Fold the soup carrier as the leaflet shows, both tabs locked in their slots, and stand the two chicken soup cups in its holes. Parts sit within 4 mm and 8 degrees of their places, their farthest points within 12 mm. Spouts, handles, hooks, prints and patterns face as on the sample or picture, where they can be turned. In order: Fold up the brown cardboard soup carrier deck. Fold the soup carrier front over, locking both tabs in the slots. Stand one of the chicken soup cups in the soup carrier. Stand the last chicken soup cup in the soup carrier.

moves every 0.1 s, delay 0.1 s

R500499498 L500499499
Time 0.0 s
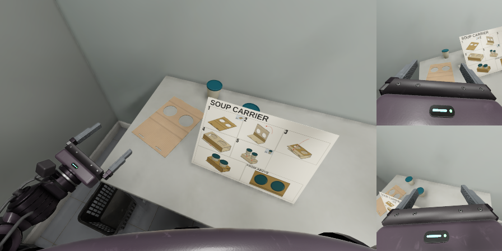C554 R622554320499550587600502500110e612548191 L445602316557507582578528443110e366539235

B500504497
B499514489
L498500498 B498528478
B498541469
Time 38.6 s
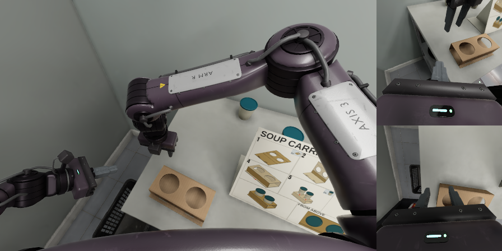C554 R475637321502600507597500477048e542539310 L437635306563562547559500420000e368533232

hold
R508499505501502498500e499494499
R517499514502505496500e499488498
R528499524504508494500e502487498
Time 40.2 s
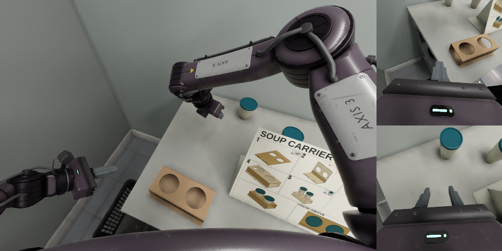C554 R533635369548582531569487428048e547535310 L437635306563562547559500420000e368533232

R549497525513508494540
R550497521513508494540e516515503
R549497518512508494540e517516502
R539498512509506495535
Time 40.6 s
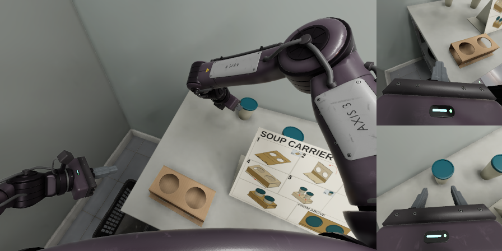C554 R554634380560570538557495418073e554540311 L437635306563562547559500420000e368532232

R525497508506504497500
R512498503504502499500
hold
hold
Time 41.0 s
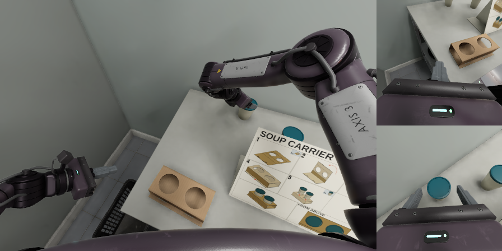C554 R564633383565564541553500415101e555542311 L437635306563562547559500420000e368532232

hold
hold
hold
R505504501500500500497e504511501
R509509505500500500496e508520502
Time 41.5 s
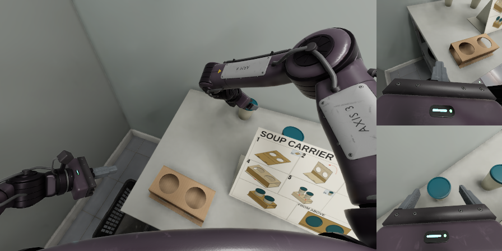C554 R564633384565564541553500415101e556543312 L437635306563562547559500420000e368533232

R515517508e508525501
R518521511500499500500e508526500
R516520508500499500497e506525499
R511516505e503523498
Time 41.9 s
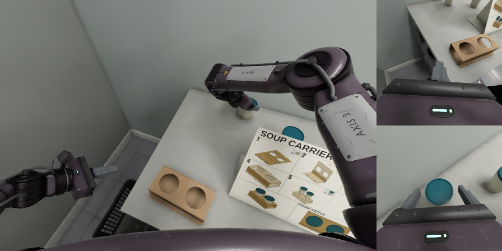C554 R570641388565564541553500415094e560552311 L437634306563562547559500420000e368531232

R506512502500500500497
R504507500
R501504499
hold
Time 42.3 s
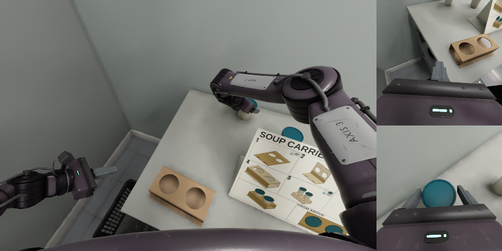C554 R572647389565564540553499415091e560558311 L437636306563562547559500420000e367533232

hold
R501499498500500500497
hold
R501499499500500500497
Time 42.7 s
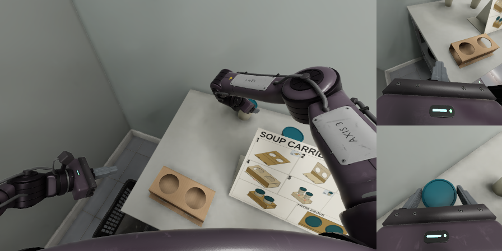C554 R572647389565564540553499415088e560558311 L437636306563562547559500420000e367533232

hold
R501500499500500500497
hold
R501499498500500500497
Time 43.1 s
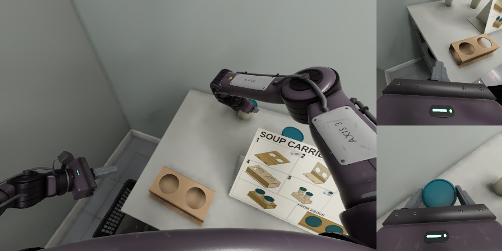C554 R572647390565564540553499415082e560559311 L437636306563562547559500420000e367533232

hold
hold
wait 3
R502498499
hold
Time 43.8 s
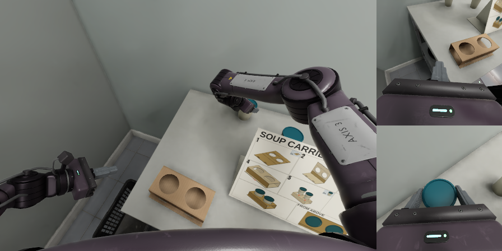C554 R572647389565564540553499415081e560558311 L437636306563562547559500420000e367533232

hold
hold
R501491498
R500482498501499500500
R499471499501496501500
